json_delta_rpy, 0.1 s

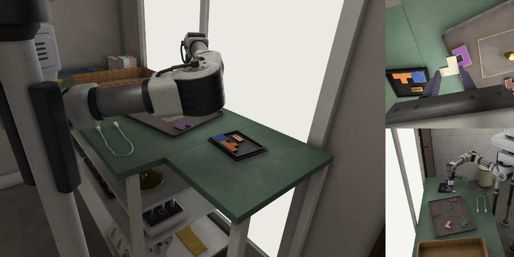R 644 -247 87, 0 1 -100, 57 82 0, 42. Base. Camera -143 -457 403, 87 23 -43, 27 -96 3

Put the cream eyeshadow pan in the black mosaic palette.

{"arm": {"position": {"x": -6.4, "y": -22.9, "z": 0.1}, "rotation": {"roll": 0.0, "pitch": 0.0, "yaw": -1.0}, "grip": 0.33}}
